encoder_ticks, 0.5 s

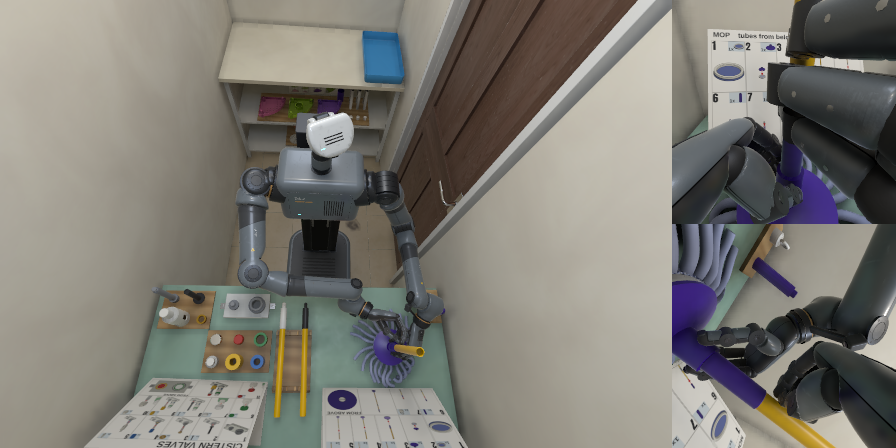R joints 73 15 -86 90 139 35 -150, 548 287 1007, 92 39 0, -38 92 8, 0, tips 16 53 120, 24 58 124, 6 55 125, -13 51 121. L joints -4 27 7 110 54 -57 19, 558 300 893, 18 -60 -78, -98 -16 -10, 24, tips 20 -25 122, 25 -67 126, 6 -64 125, -13 -55 120. Torso joints 684. Base. Camera 616 6 2051, -44 5 -90, -1 100 6
2881,2217,1072,3070,3630,2442,343,0,16,53,120,24,58,124,6,55,125,-13,51,121,2007,2353,2128,3298,2661,1398,2264,24,20,-25,122,25,-67,126,6,-64,125,-13,-55,120,684,0,0,2048

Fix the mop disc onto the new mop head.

2862,2234,1083,3063,3542,2367,413,32,16,21,123,26,73,124,6,73,124,-14,72,121,2010,2349,2123,3277,2668,1396,2261,28,20,-22,123,25,-70,126,6,-66,126,-13,-57,119,683,0,0,2048
